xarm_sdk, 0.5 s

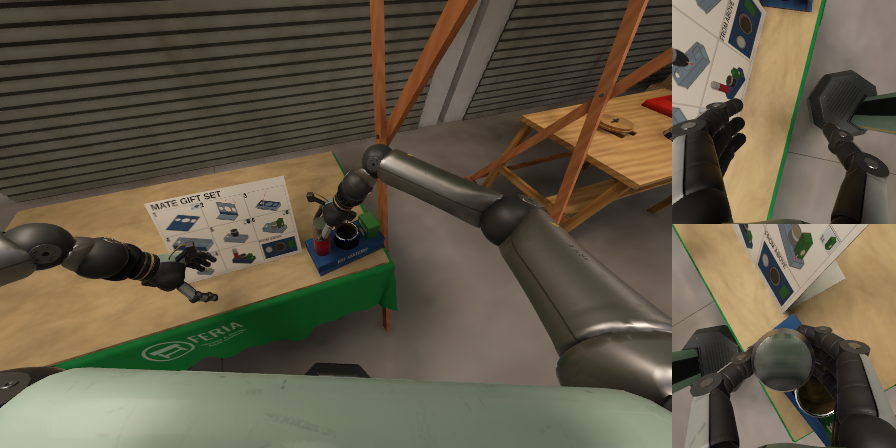R 564 67 172, 7 44 -89, 99 -10 3, 51, tips 0 -36 145, 23 23 146, 0 33 147, -23 30 146. L 375 364 178, 23 -39 -89, -86 -50 0, 92, tips 0 56 145, 23 -54 147, 0 -54 147, -23 -54 147. Base. Head 2 52. Camera 129 5 759, 61 2 -79, 3 -100 0
right.set_servo_cartesian([563.9, 67.5, 171.8, 178.4, -26.6, 85.0])
right.set_gripper_position(345)
right.move_thumb(0.0, -35.5, 144.8)
right.move_index(23.0, 22.9, 146.3)
right.move_middle(0.0, 33.4, 146.6)
right.move_ring(-23.0, 29.5, 145.5)
left.set_servo_cartesian([375.0, 363.5, 178.4, -179.9, -26.5, -59.9])
left.set_gripper_position(619)
left.move_thumb(0.0, 55.6, 145.1)
left.move_index(23.0, -53.9, 146.7)
left.move_middle(0.0, -53.9, 146.8)
left.move_ring(-23.0, -53.9, 146.7)
base.move(0.0, 0.0, 0.0)
head.move(1.9, 52.0)

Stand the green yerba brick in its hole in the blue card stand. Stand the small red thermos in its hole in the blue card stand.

right.set_servo_cartesian([564.0, 67.3, 170.9, 178.5, -26.5, 85.0])
right.set_gripper_position(439)
right.move_thumb(0.0, -44.5, 144.7)
right.move_index(23.0, 34.3, 146.2)
right.move_middle(0.0, 42.1, 146.7)
right.move_ring(-23.0, 39.9, 145.7)
left.set_servo_cartesian([375.1, 363.3, 178.3, -180.0, -26.5, -59.9])
left.set_gripper_position(622)
left.move_thumb(0.0, 55.8, 145.1)
left.move_index(23.0, -54.2, 146.7)
left.move_middle(0.0, -54.2, 146.8)
left.move_ring(-23.0, -54.3, 146.7)
